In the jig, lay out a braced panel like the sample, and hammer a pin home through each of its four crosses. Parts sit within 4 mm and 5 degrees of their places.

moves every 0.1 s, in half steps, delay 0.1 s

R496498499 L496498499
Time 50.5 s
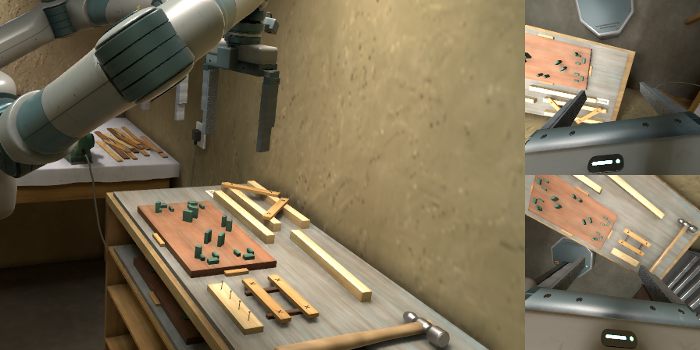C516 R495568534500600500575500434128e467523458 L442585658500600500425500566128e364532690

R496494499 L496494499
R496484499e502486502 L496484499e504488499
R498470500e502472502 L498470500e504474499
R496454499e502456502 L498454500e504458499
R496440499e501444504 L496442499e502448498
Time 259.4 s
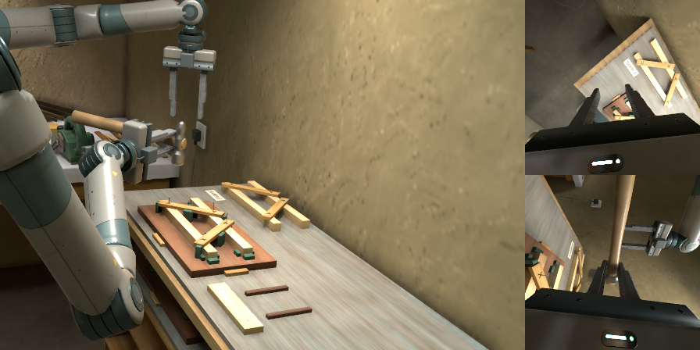C516 R454600621539505592509400501024e450629487 L457587667500600500600500495060e373535660

R501396506513500495500e523480536
R515210530536500487500e556440611
R517126542553500481500e564420644
R505324513527500490500
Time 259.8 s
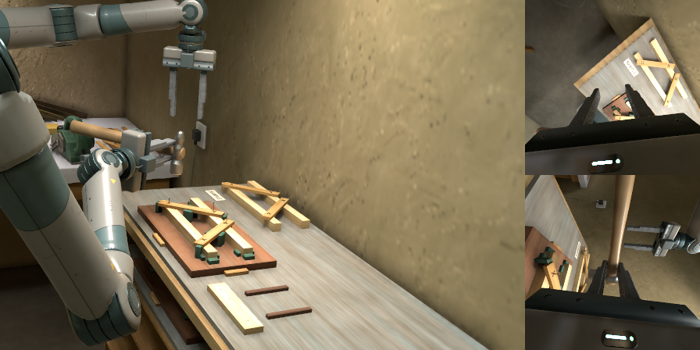C516 R455589623539499592506400496024e450630485 L457587667500600500600500495060e373535660

R491592479489500505500
R481814454457500519500
R478868448448500522500e440564374
R488664472477500511500e478524445
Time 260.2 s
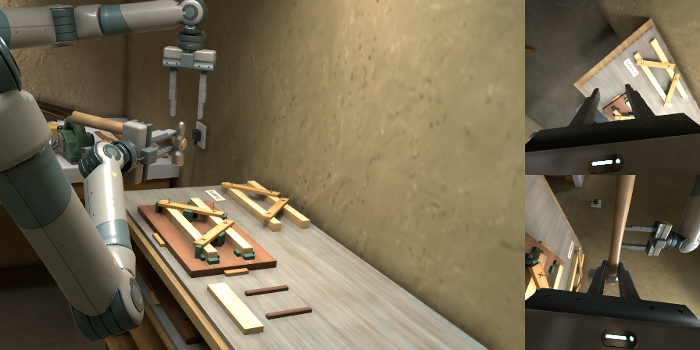C516 R454600621539504592508400501024e450629487 L457587667500600500600500495060e373535660

R503396507513500495500
R515210530538500488500
R518126540553500481500
R505324513527500490500e530464565
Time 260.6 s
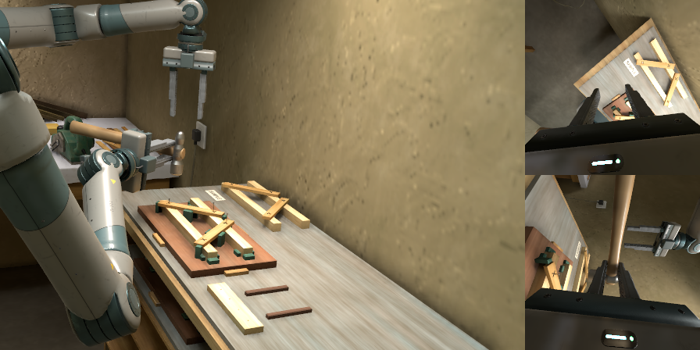C516 R455589623538499592506400496024e450630485 L457587667500600500600500495060e373535660

R491592479489500505500
R481814454458500517500
R478868448448500522500
R488664472476500510500e475524445
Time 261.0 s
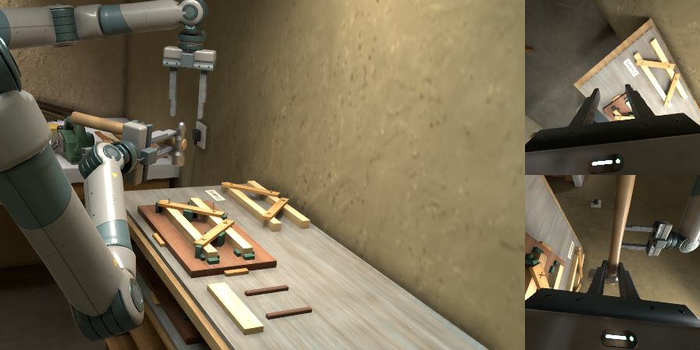C516 R454600621539504592508400501024e450629487 L457587667500600500600500495060e373535660

R501394506513500495500e522480535
R515210530538500488500e557440609
R518126540553500481500e564420644
R505324513526500491500e530464565
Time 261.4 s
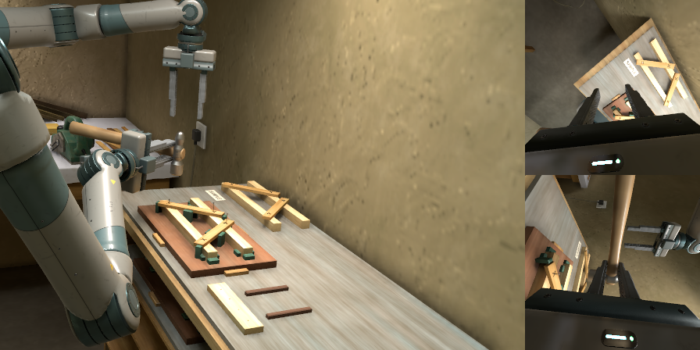C516 R455589623538499592506400496024e449630484 L457587667500600500600500495060e373535660

R491592479489500505500e482524460
R481814454458500517500e446566380
R478868448450500521500e439564373
R488664472477500511500
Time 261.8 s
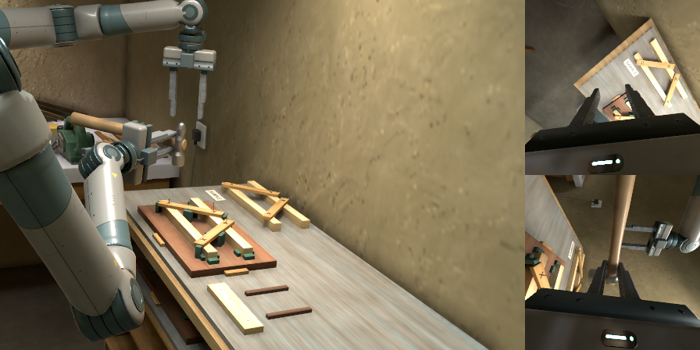C516 R454600621539504592508400501024e451629486 L457587667500600500600500495060e373535660

R503396507513500495500
R515210530538502488500e554444610
R518126540553500481500
R505324513526500491500
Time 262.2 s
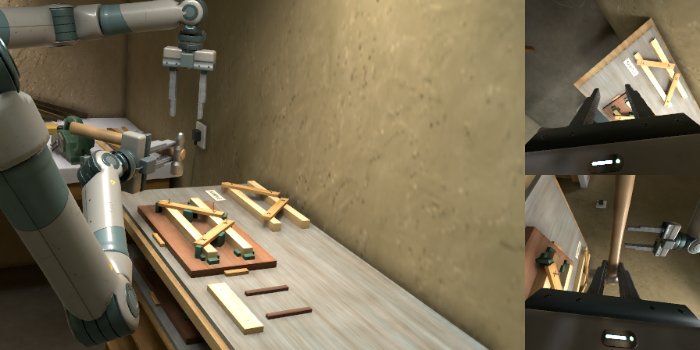C516 R455589623539499592506400496024e449630484 L457587667500600500600500495060e373535660

R491592479488500506500
R481812454458500517500e446566380
R478868448449500520500
R488664472476500510500
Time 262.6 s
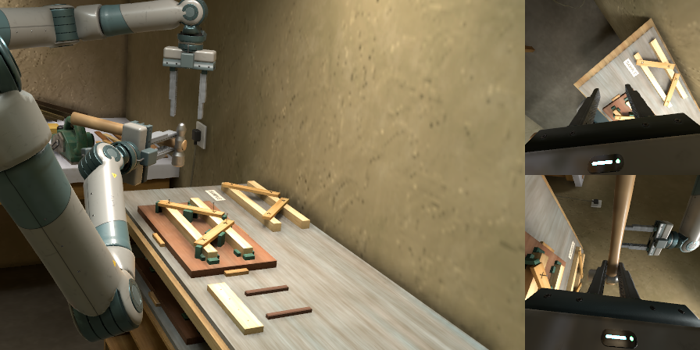C516 R454600621539504592508400501024e450629486 L457587666500600500600500495060e373535660

R500420503511500495500
R506352512517500497500
R505358513
hold
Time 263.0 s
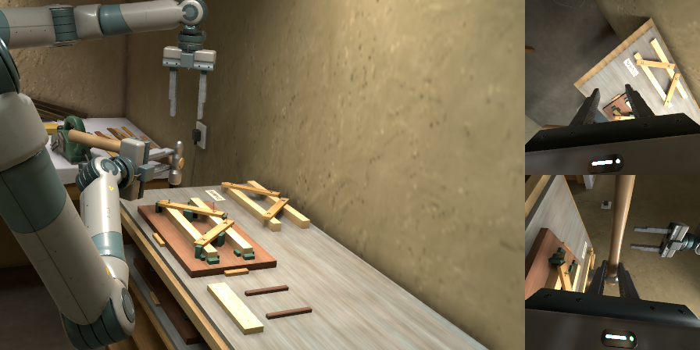C516 R454600621538505592509400502024e448631482 L457587667500600500600500495060e373535660

R499470494507500497500
hold
hold
hold
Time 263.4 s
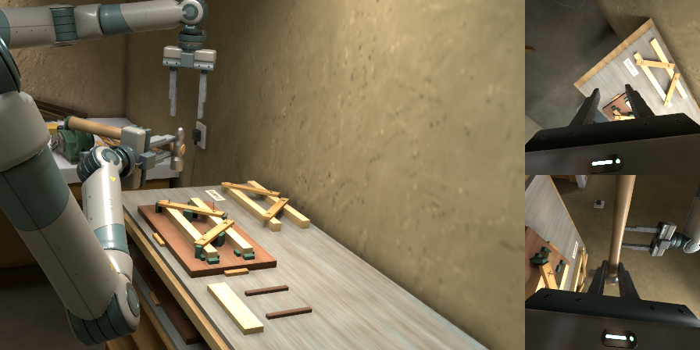C516 R454595621538502592507400499024e449630485 L457587666500600500600500495060e373535660

hold
hold
hold
R505354513517500493500e535460564
R509260526528500488500e554430610
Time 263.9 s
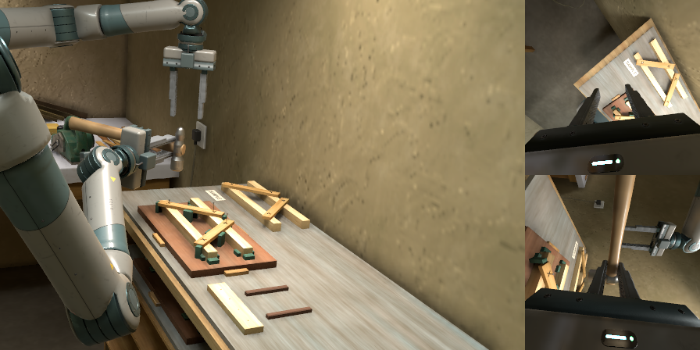C516 R454595621538502592507400499024e449630485 L457587667500600500600500495060e373535660

R502376514511500495500e535460562
R490614486479500509500e490518463
R482824460454500519500e449566382
R478870448449500523500e442568375
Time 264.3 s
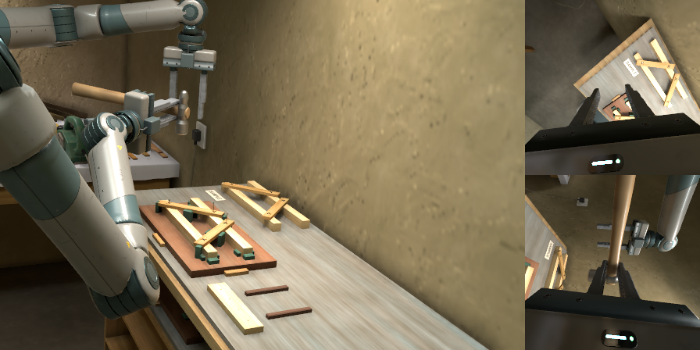C516 R455578624538497592505400495024e454624494 L457587667500600500600500495060e373535660

R487664471477500511500
R502394504513500495500
R513212529536500487500
R518126540554500480500e562418640
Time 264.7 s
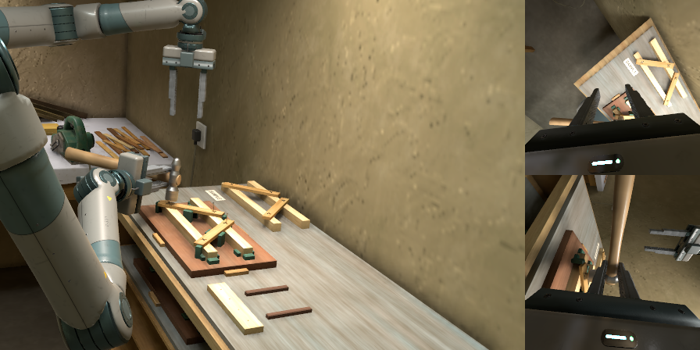C516 R453612619538513591511401510025e448632481 L457586666500600500600500495060e373535660

R505324513527500490500
R491592479489500505500
R481812454458500517500
R478868448450500521500e442566375
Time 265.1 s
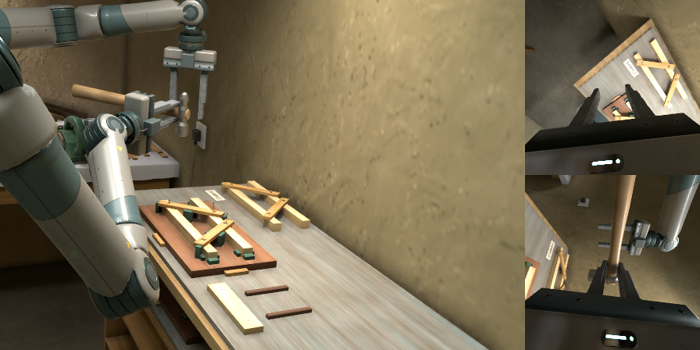C516 R455579624538497592505400495024e454625493 L457587667500600500600500495060e373535660

R487662474477500511500
R501396506513500495500
R515212530538500488500
R518126540554500480500e564420641
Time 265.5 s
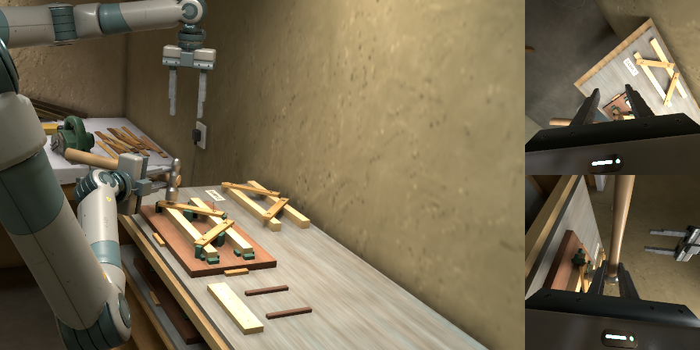C516 R453612619538513592510401509025e448632480 L457586666500600500600500495060e373535660

R506324512527500490500
R491590479489500505500
R481812454457500519500
R478866448449500520500e442564375
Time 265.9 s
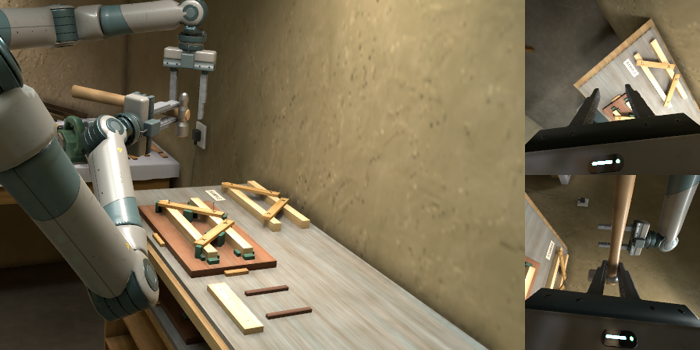C516 R455579624538496592505400494024e454625493 L457587667500600500600500495060e373535660

R487664474476500510500e478524445
R501396506513500495500e522480535
R515212530538500488500e554442607
R518126540554500480500e562422640
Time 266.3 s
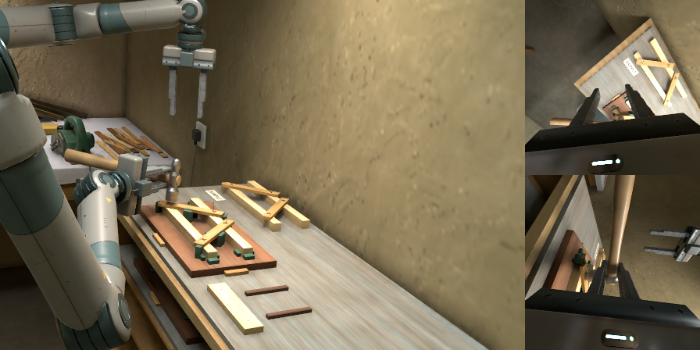C516 R453612619538512592510401509025e448632480 L457586666500600500600500495060e373535660

R506324512527500490500e528464564
R489590477489500505500e481524457
R481812454458500517500e446566380
R478866448450500521500e439564375
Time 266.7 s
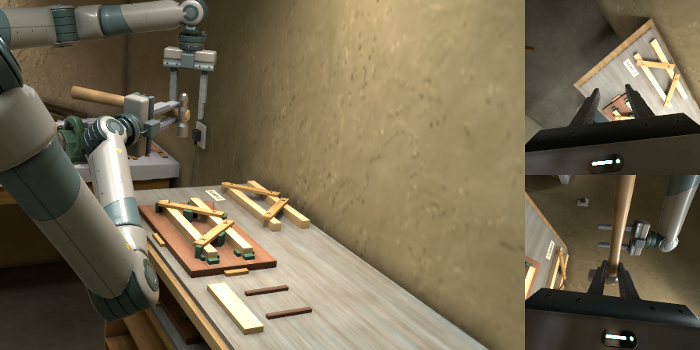C516 R455579624538496592504400494024e454625493 L457587667500600500600500495060e373535660

R487664474477500511500e475526445
R501396506513500495500
R515212530536502487500
R518126540554500480500
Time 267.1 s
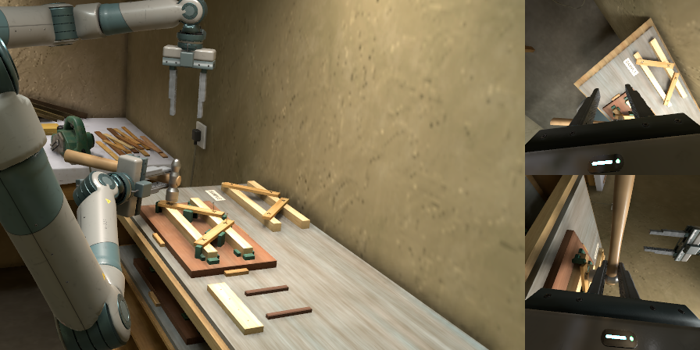C516 R453612619538512592510401509025e448632480 L457586666500600500600500495060e373535660

R505324513527500490500e529464563
R491592479489500505500e486522458
R481812454457500519500e450564381
R478866448449500523500e441564377
